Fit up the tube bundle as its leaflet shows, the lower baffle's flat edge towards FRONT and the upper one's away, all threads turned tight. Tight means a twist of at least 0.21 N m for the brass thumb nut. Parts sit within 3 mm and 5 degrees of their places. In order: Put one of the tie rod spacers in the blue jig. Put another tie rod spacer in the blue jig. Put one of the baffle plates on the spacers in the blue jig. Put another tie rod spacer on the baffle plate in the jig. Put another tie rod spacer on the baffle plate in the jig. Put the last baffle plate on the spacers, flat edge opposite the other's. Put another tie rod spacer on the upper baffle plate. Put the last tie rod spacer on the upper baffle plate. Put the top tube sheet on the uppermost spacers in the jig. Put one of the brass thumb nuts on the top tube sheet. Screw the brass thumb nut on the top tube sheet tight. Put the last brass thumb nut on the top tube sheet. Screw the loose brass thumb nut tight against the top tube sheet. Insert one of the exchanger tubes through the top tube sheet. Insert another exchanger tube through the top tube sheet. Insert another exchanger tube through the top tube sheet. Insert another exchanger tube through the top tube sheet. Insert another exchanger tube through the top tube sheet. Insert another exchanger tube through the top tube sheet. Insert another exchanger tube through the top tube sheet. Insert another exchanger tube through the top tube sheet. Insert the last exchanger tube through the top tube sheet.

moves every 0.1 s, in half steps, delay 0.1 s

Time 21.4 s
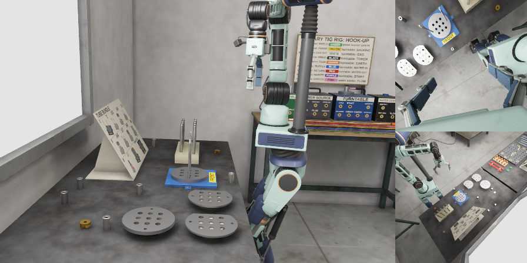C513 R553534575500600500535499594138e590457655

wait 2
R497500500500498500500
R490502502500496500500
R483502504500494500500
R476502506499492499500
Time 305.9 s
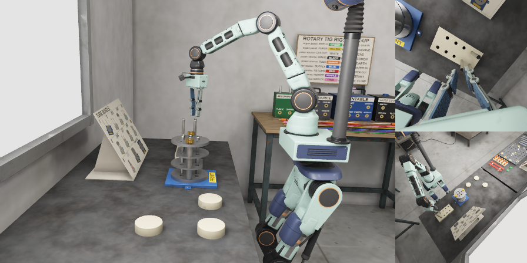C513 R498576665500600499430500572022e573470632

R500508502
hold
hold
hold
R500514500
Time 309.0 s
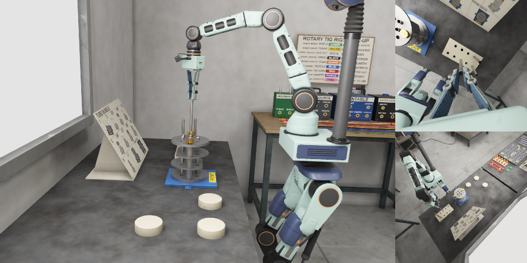C513 R492552647500600500430500572013e577467624

R475474402
R477474402
R481474400
R485474399500498500500
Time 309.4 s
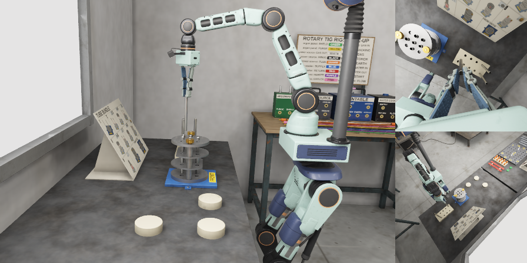C513 R486546625500600500430500572013e574468618

R489474399
R493474398
R495474400
R501472399
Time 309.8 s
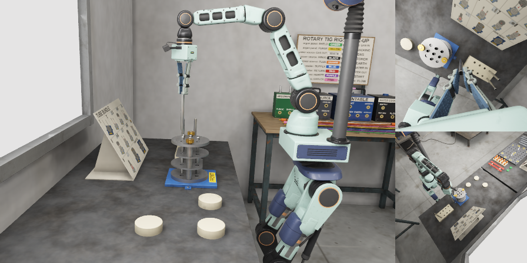C513 R484540603500600501430499571013e572469612

R503472399
R507474399
R509474398
R510486410
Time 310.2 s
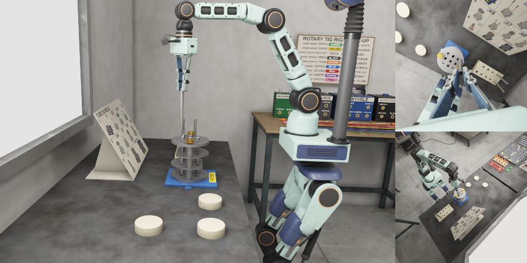C513 R485535581500600501430499571013e570471604

R509512435
R506530461
R502530484
R500524496
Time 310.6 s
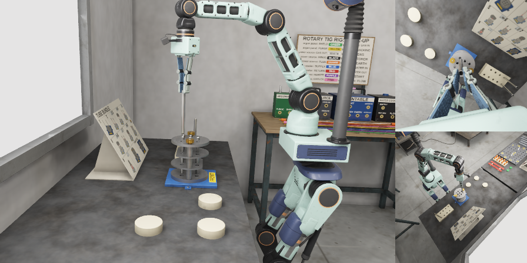C513 R486537568500600501430499571013e569472601

R500516502
R500508502
R500504500
hold
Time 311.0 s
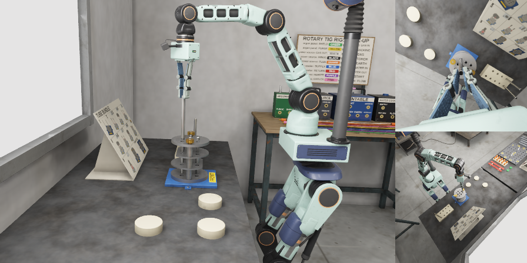C513 R486540568500600500430500571013e569472601

hold
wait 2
R500502500
R500506500
R500508500
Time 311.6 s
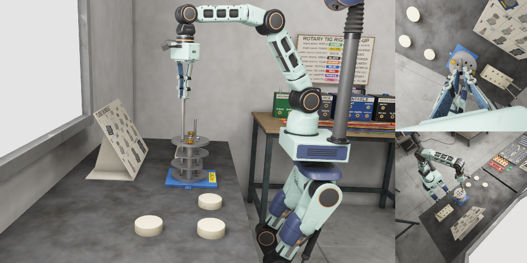C513 R486541568500600500430500571013e569472601

R500510500
R500510500
R500510500
R500506500
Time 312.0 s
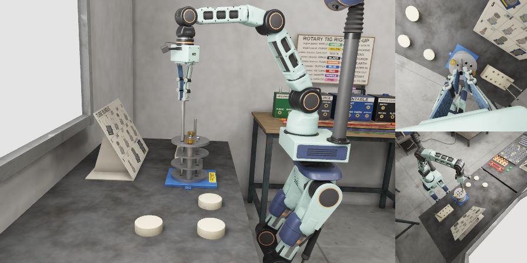C513 R486543568500600500430500571013e569472601

hold
R500500500
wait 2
R500522500
R502544502500500502500
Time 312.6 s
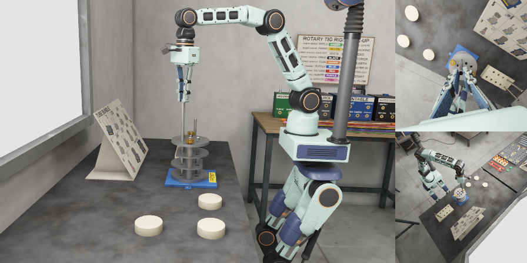C513 R486544568500600500430500571013e569472601

R502566502
R502574502
R500586500
R500590500
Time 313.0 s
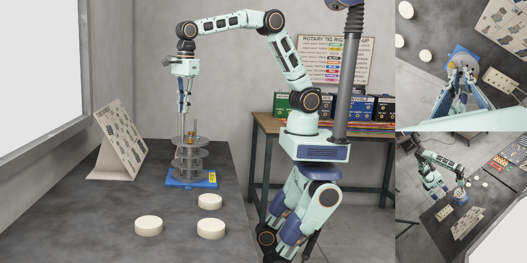C513 R487559568499600500430499571013e568472601

R500586502
R500576502
R500556502
R500538502
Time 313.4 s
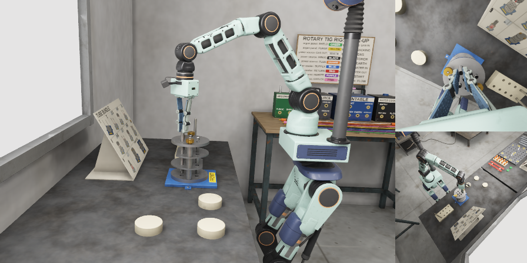C513 R487577568499600500430499571013e564475601

R500520502
R500512502
R500506502
hold
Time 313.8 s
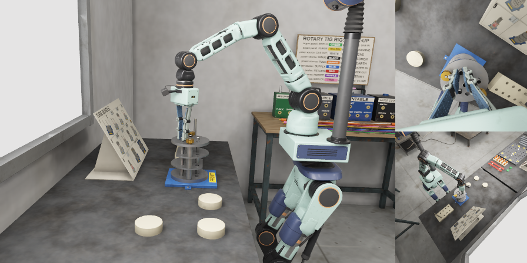C513 R487581568499600500430499571013e563476600

hold
hold
R500498502500500500510
R500498502500500500509
hold
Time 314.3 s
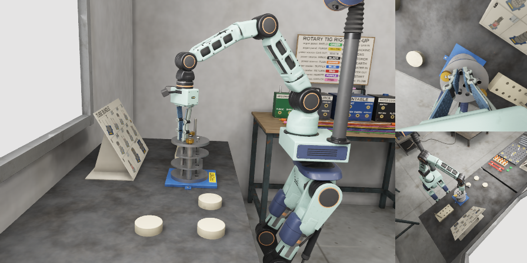C513 R487581568499600500430499571017e563476600

hold
R500488500
R500466502
R500456522
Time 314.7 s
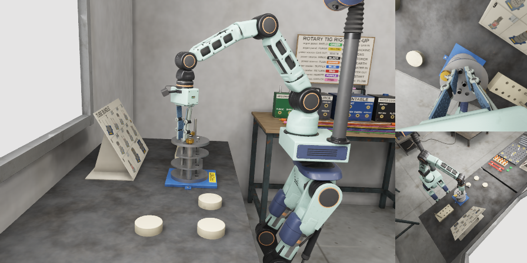C513 R487580569499600500430499571022e564475601

R498462557
R496478587
R497492601
R497500603
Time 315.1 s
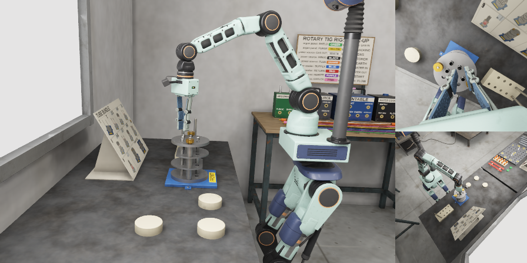C513 R486573582498600500430499571022e568472607

R496502605
R495504603
R497504603
R497502603
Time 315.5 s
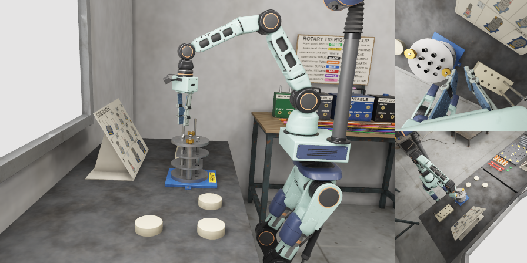C513 R486573605499600500430499571022e569471615

R496502605
R495502603
R495502603
R496502605
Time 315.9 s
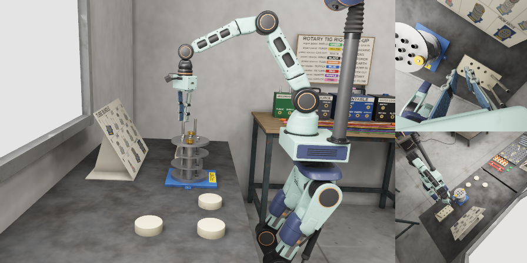C513 R485574628499600500430499571022e568472623

R495502603
R495502603
R495502603500502498500
R497502601
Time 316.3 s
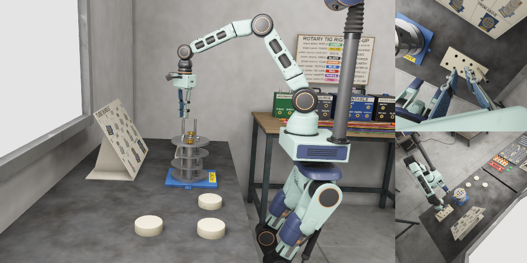C513 R484574650499600500430500571022e565475631

R496504593
R498504575
R498506551
R497508527
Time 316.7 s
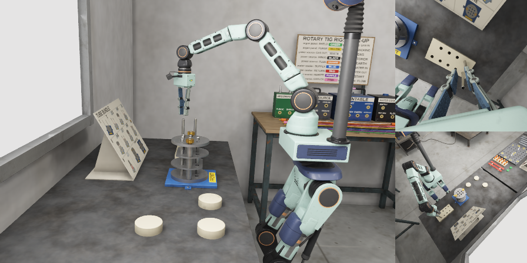C513 R484575669500600499430501572022e562479638

R499510508
R500508502
hold
hold
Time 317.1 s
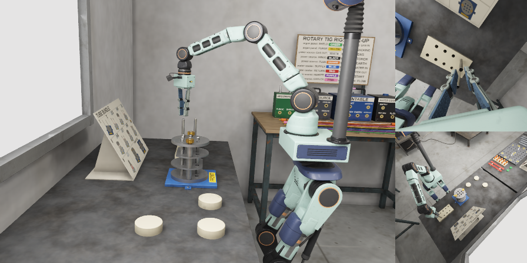C513 R483577671500600499430500572022e562480639

hold
R500514500
R502530502
R502532502
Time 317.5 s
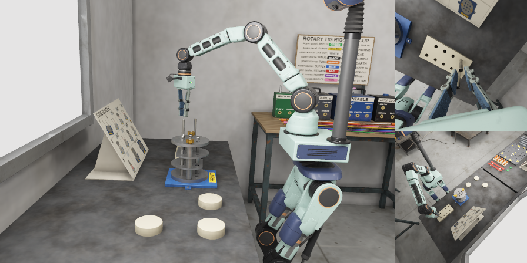C513 R484580671500600500430500572022e561480639

R500522502
R500514500
R500510500
hold
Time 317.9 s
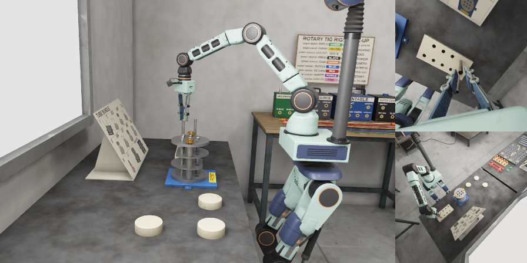C513 R484583671500600500430500572022e560481639

hold
hold
R500500500500500500478
hold
hold
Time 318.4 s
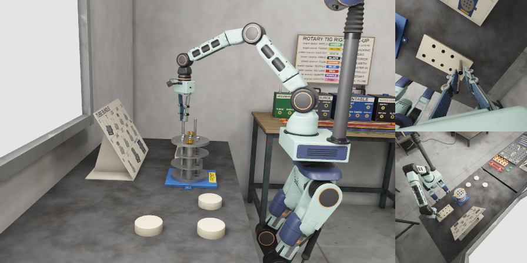C513 R484584671500600500430500572014e560481639

hold
hold
hold
R500488500
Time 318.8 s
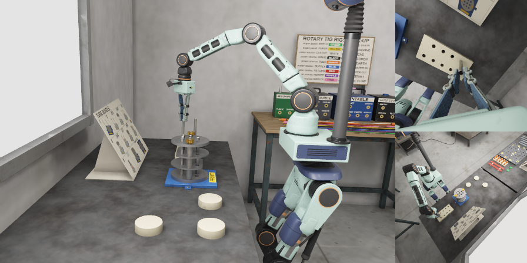C513 R484584671500600500430500572013e560481639

R500464500
R500436498
R500412498
R503402488
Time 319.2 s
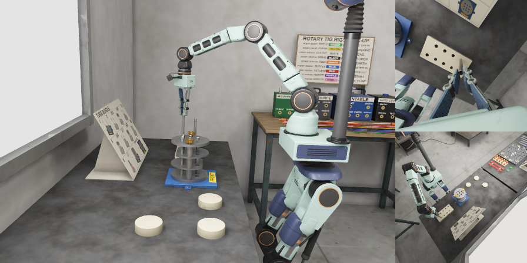C513 R484571671500600500430500572013e563478638

R506404467
R514420442
R517442420
R520460405
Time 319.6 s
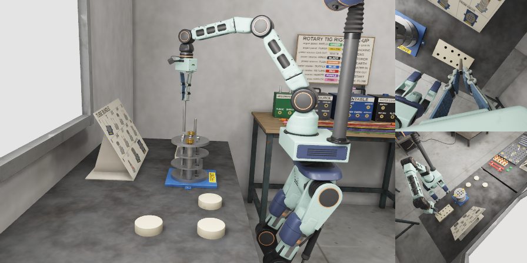C513 R486554659499600500430500572013e570472631

R521468399
R523470399
R523472401
R521472401
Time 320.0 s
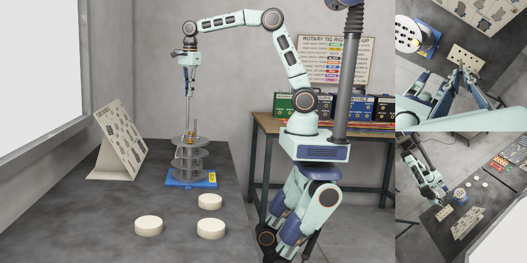C513 R491547637499600500430500572013e578466623

R521470401
R521470401
R521470399
R521472401
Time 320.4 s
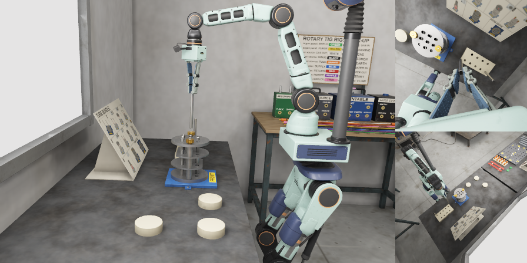C513 R495540616500600500430500572013e584463617

R521472401
R521470401
R521470401
R518484409
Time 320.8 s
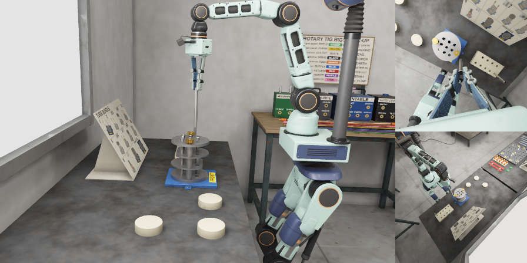C513 R500534594500600500431500572013e587462612

R514508430
R509526455
R504530481500500500500
R502524496
